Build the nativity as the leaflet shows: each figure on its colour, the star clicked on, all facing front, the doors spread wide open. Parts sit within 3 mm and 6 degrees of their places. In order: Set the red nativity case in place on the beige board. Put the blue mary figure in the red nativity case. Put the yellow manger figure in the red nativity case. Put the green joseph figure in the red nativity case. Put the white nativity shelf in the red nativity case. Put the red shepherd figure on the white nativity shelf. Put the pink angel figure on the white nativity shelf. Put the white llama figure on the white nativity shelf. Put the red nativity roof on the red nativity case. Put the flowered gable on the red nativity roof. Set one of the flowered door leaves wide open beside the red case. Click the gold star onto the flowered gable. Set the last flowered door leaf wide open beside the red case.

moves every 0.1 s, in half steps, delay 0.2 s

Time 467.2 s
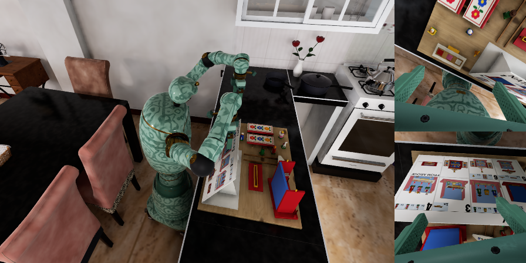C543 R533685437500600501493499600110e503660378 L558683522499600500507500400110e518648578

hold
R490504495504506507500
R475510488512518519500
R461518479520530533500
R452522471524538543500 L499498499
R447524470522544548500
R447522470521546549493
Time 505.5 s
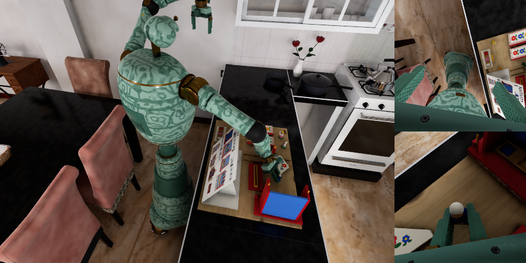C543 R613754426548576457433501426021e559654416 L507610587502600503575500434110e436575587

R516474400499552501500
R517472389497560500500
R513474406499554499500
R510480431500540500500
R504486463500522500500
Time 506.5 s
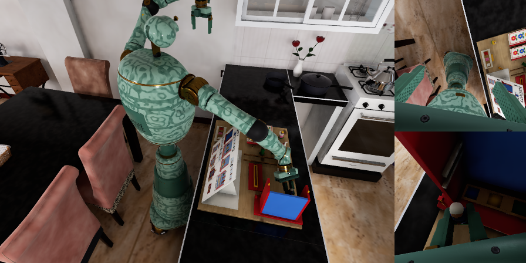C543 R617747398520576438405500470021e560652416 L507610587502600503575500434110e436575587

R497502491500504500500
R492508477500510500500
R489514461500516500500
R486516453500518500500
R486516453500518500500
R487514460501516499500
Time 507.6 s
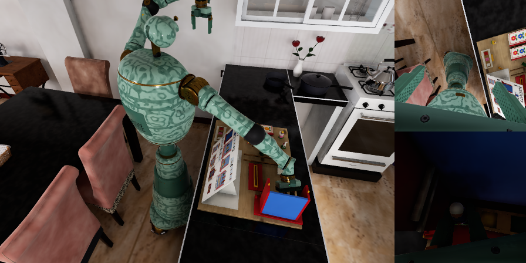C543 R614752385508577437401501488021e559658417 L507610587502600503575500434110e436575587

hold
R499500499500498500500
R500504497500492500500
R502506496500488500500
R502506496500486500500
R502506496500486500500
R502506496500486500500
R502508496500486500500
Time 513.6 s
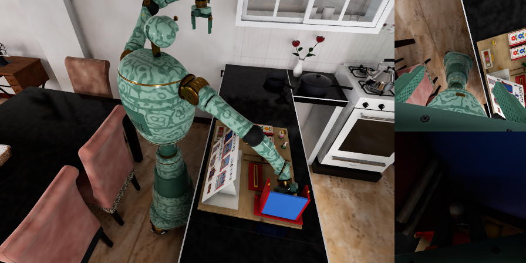C543 R615757383521577439405501468021e557659416 L507610587502600503575500434110e436575587

R500502503
R504502502
hold
R504502499
R503502497
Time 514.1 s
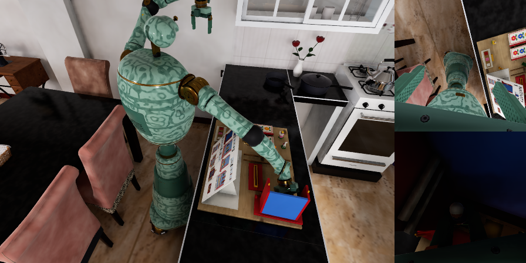C543 R615757383520577439405500469021e557660416 L507610587502600503575500434110e436575587

R502504496
R499502496
R497502494
R495502494
hold
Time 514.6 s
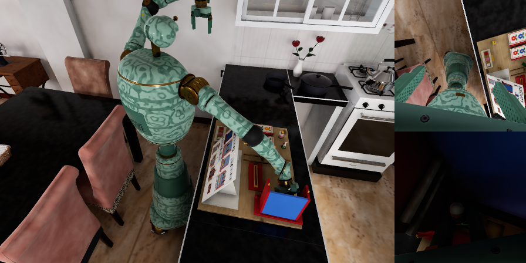C543 R616757383521577440405501468021e557660416 L507610588502600502575500434110e436575587

R494502497
R493502498
R493502501
R496502504
hold
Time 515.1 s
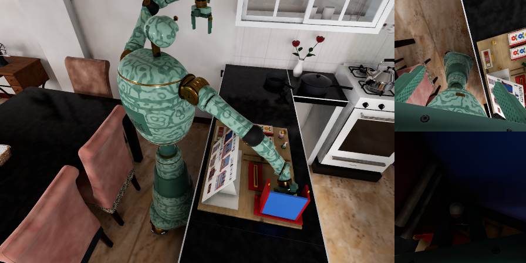C543 R615757382521577439405501468021e557659416 L507610587502600502575500434110e436575587

R497502506
R498502507
R500502506
R501502504
R503502506
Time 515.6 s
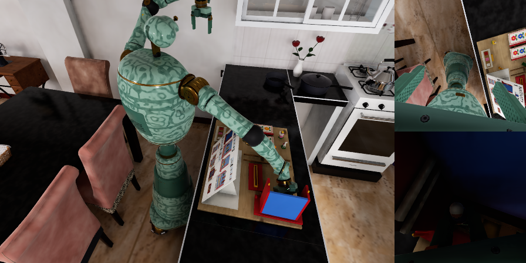C543 R614757383520577439405500469021e557659416 L507610587502600503575500434110e436575587

R504502504
R505502506
R507502507
R510502507
hold
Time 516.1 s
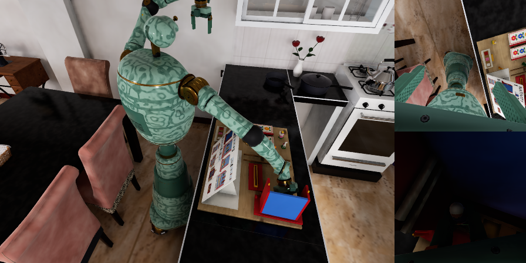C543 R615757383520577439405500469021e557659416 L506609587502600503575500434110e436575587

R501502501503502500500
R497502500
R497502500500502500500
hold
hold
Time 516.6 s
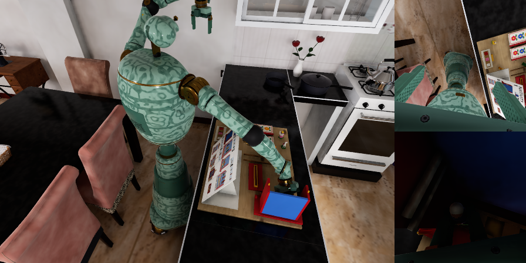C543 R616757384520577439405500470021e557660416 L507609587502600503575500434110e436575587

R500504500501500501500
R501502499
hold
R503502497
R506502497
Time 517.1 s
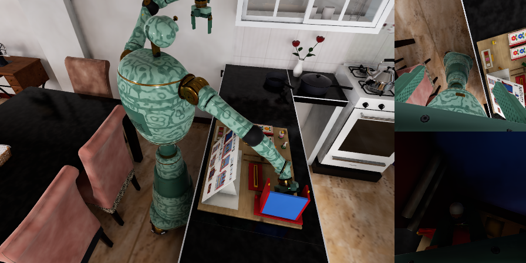C543 R616757384519577439405500470021e557660417 L507610588502600502575500434110e436575587

R504502496
R502502496
R502502496
R503502494
R502502493
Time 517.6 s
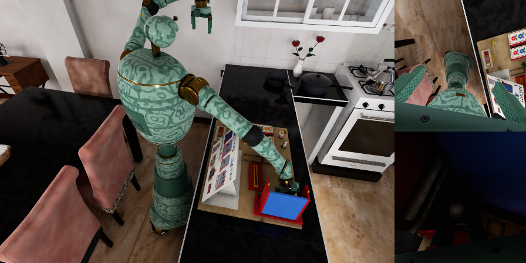C543 R616757384519577439405500470021e557661417 L507610588502600502575500434110e436575587

R502502490
R500502489
R501500499500500500500
hold
hold
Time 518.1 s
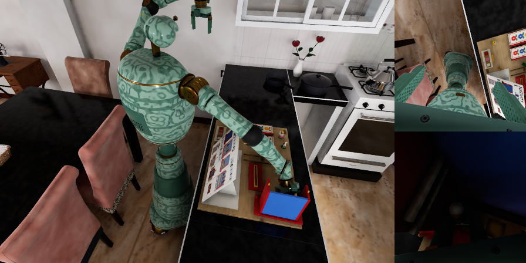C543 R616757383519577440405500470021e557660417 L507610588502600502575500434110e436575587

hold
hold
hold
R499498499
R497498500
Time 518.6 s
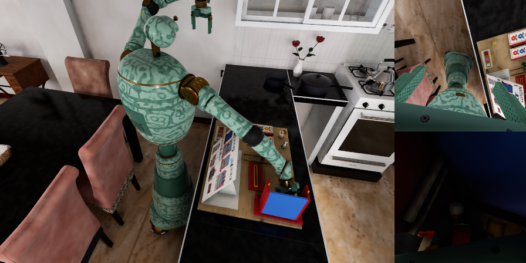C543 R616757383519577440405500470021e557660417 L507610587502600502575500434110e436575587

R494498500
R493500501499500499500
R494502500
R497506500
R499510499
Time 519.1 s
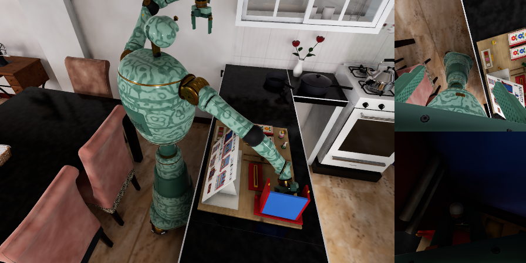C543 R615757384520577439405501470021e557659416 L507609587502600503575500434110e436575587

R500500500
hold
hold
hold
hold
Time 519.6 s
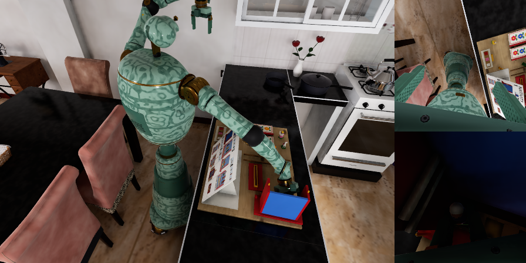C543 R615757383520577439405501470021e557659416 L507610587502600503575500434110e436575587

hold
R497500500
hold
R497502500
hold
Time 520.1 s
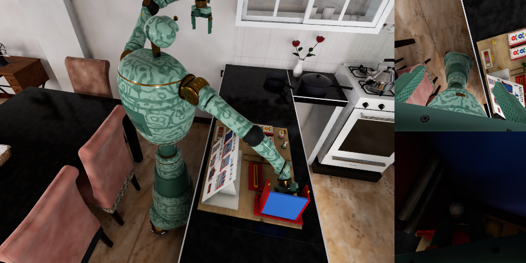C543 R615757384520577439405501470021e557659416 L507609587502600503575500434110e436575587

hold
R500502500
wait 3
R500502497
hold
R497502497
R497502500
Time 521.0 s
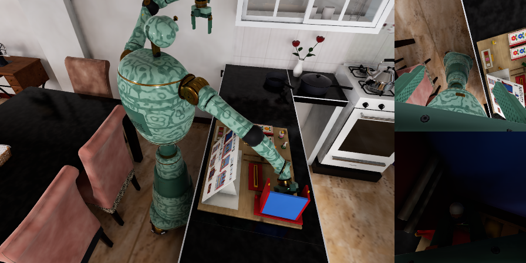C543 R615757383520577439405501470021e557660416 L507610588502600502575500434110e436575587

R496502501
R497502503
hold
R500502503
R501502504
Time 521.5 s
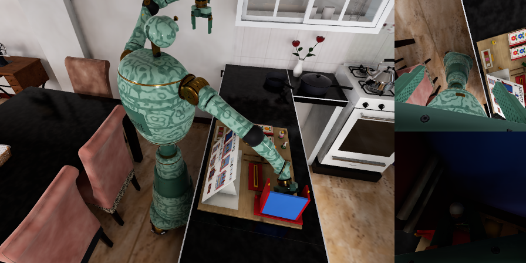C543 R615757384520577439405501470021e557659416 L507610587502600503575500434110e436575587

R503502503
R504502502
hold
R503502497
hold
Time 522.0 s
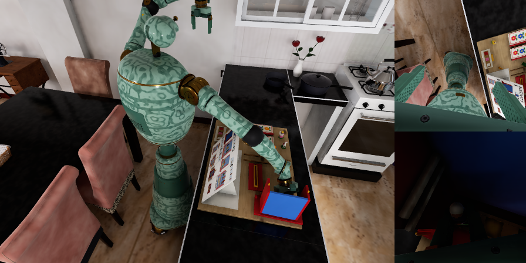C543 R615757384520577439405500470021e557660416 L507610587502600503575500434110e436575587

R502502496
R500502494
R497502494
R495502494
R493502495
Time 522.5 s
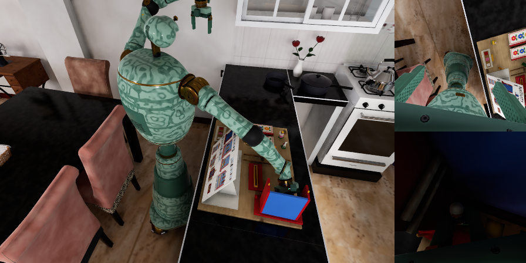C543 R616757383520577439405501470021e557660416 L507610588502600502575500434110e436575587

R493502498
R493502501
R494502503
R496502504
hold
